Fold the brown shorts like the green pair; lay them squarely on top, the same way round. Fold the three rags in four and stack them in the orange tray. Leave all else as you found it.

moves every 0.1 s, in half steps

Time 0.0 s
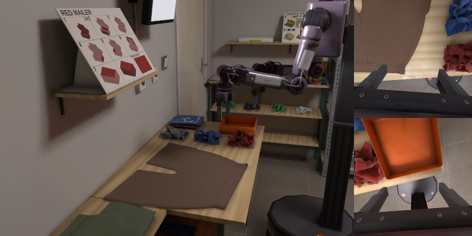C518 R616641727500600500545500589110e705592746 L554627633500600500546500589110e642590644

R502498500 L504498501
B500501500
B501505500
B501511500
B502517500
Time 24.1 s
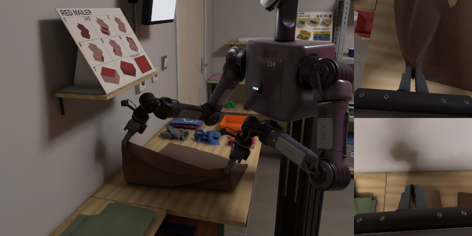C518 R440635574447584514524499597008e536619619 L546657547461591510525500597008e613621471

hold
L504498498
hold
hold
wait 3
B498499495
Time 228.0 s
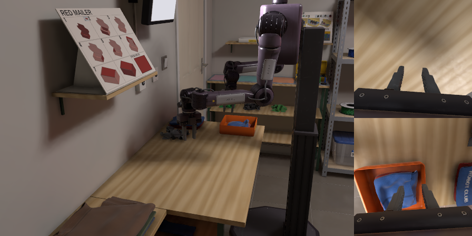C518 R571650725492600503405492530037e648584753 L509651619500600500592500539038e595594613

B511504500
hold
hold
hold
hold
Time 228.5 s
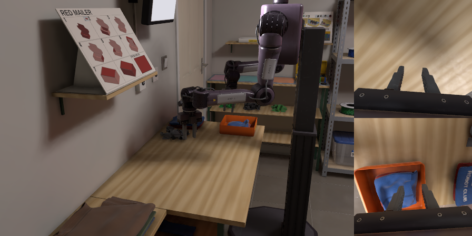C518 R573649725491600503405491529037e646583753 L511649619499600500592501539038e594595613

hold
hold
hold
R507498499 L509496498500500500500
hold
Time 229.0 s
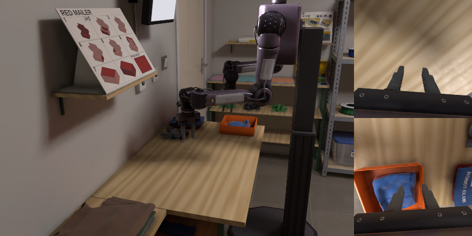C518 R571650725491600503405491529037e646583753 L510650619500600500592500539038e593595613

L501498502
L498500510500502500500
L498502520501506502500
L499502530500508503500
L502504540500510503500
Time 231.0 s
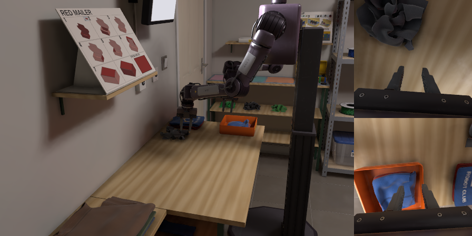C518 R571650726492600503405491529037e646583753 L507664686491600502599509491038e567587618

L502510540500508503500
L501508530501506502500
L501506523
L502502512
hold
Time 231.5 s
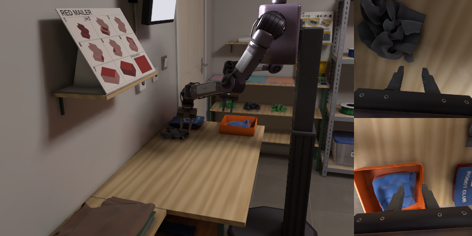C518 R571650726492600503405491529037e646583753 L507666693490599503599510488038e563584624

hold
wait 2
L502500496500502500500
L502500493
hold
hold
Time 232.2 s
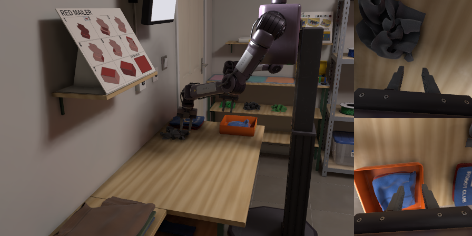C518 R571650726492600503405491529037e646583753 L507666692490599503599510487038e564584624

hold
R500502497 L502502499
R500512497e496516498 L502512499e497512503
R502528499e496532498 L502526496e497530503
R502534499e496540501 L502534496e498538501
R502528499e496532501 L500528497e498530504
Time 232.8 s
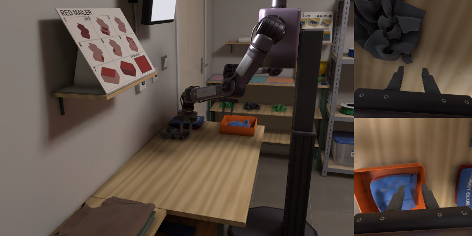C518 R571655726492600503405491530037e646589753 L507672692490599503599510487038e563590624

R502514499e496518498 L502514499e498514504
hold
hold
hold
hold
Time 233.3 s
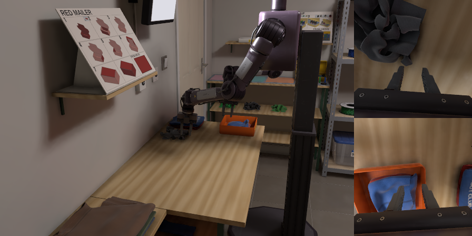C518 R571657726491600503405491529037e646591753 L507674692490599503599510487038e564592624

L501504502498498494500
L505510506497496487500
L508514509497494484500
L509516508497494484500
L508514504498498491500
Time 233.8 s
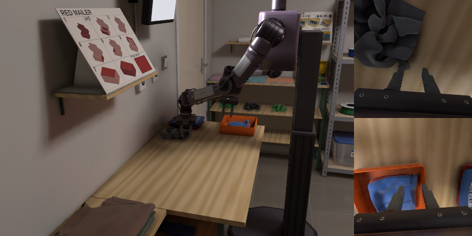C518 R571657726492600503405491529037e646591753 L508677694500600500600500490038e560587632

R502498496 L504514499
L503516497500500500500
L502516499
L500516497
L500514497
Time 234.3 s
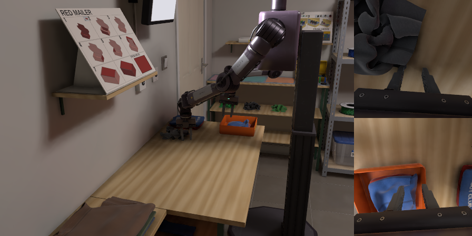C518 R571657725491600503405491529037e646591753 L508682695502600500600498491038e559585636

L502508499
L505506496
L505506493
hold
hold
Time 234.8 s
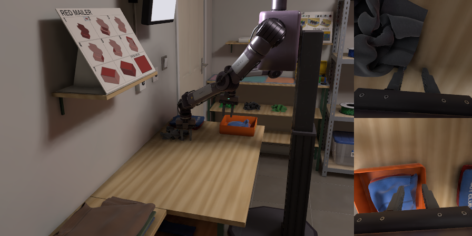C518 R571657725491600503405491529037e646591753 L508683695502600500600498491038e558584637

L505506488
L508506481
L510506471
L512506464
L514504457
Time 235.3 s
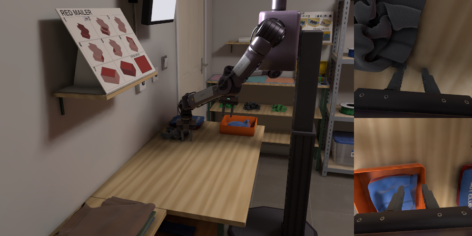C518 R571657726491600503405491530037e646591753 L509683691501600501600499491038e560587632

L515504452
L514504447
L514504447
L515504446
L515504446
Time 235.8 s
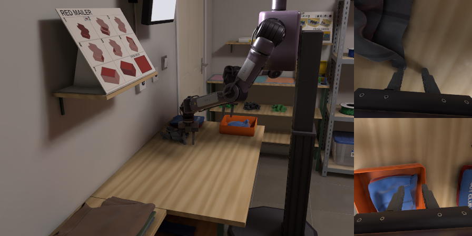C518 R571657725491600503405491529037e646591753 L512683679502600501600499491038e566594620

L514506444
L515506446
L515504446
L515506446
L512506449
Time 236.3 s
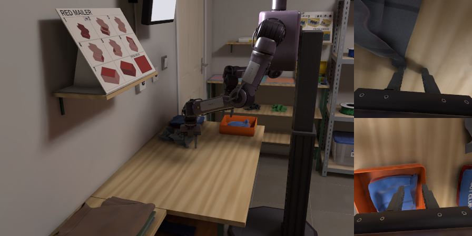C518 R571657725492600503405491529037e646591753 L515683665501600501600499491038e571597609

L512506451
L514506457
L512506464
L510506471
L508506478
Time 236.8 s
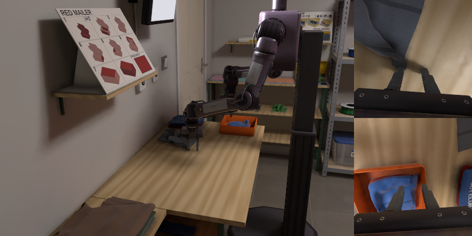C518 R571657725491600503405491529037e646591753 L516683657501600501600499491038e575598603

L507506484
hold
hold
hold
R489500496e479496512 L505502493
R475500495500498500500e458492524 L505496493
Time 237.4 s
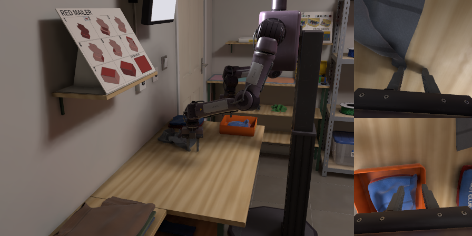C518 R570657725491600503405491529037e644591754 L517683656502600500600498491038e576598602

R461500493500496500500e438490528 L502490496
R450500492499496498503e425488523 L500484497
R440500490500496497500e416490512 L501478502
R433500488502494499500e416492502 L501478502500502500500
R430502488500494500500e418488498 L500482500501504502500
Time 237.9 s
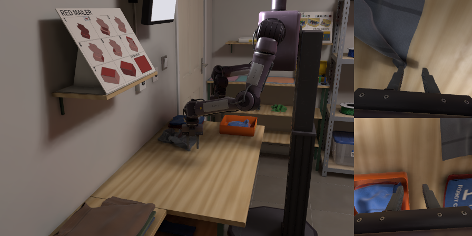C518 R555658723493600503404492525040e624588759 L517679656502600500599498490038e577599603

R432506486499494498500e419482499 L500482503500508503500
R435512487499494498500e424482493 L500482503500508503500
R436520491499494498500e434488479 L497484505501508504500
R440532490497494497500 L498488507501508504500
R444542489497494497500 L496488508501508504503
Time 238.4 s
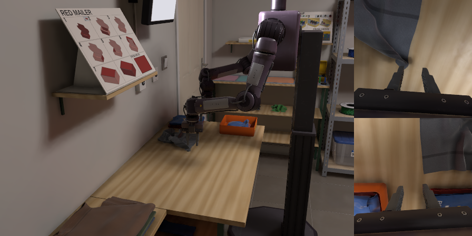C518 R536664721496600501402495520040e605585755 L516675658499600500599501483038e577599603

R453544490500496497500 L498490507500508503500
R462540492500496500500 L497494505501506502500
R472532495 L499496506501504502500
R483522496500498500500 L501498504500504503500
R493510498 L501498502
